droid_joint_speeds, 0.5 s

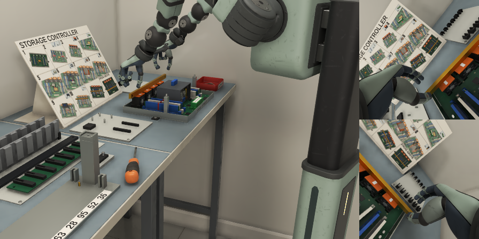R joints 115 0 9 72 -3 -8 -18, 660 -119 100, 0 -1 -100, 94 35 0, 33, tips 13 16 105, 20 62 106, 6 62 106, -8 34 55. L joints 125 -8 18 98 29 6 28, 573 131 94, 0 -1 -100, -94 -34 0, 32, tips 13 -17 105, 20 -62 105, 5 -62 105, -8 -34 55. Torso joints 794. Base. Camera -434 1052 481, 61 -71 -36, -75 -66 2

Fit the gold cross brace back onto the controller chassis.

[-0.04, 0.00, 0.00, -0.05, -0.01, -0.01, -0.01, 0.59, 0.000, 0.000, 0.000, 0.000, 0.000, 0.000, 0.000, 0.000, 0.000, 0.000, 0.000, 0.000, 0.00, 0.00, 0.00, 0.00, 0.00, 0.00, 0.00, 0.60, 0.000, 0.000, 0.000, 0.000, 0.000, 0.000, 0.000, 0.000, 0.000, 0.000, 0.000, 0.000, 0.000, 0.000, 0.000, 0.000]
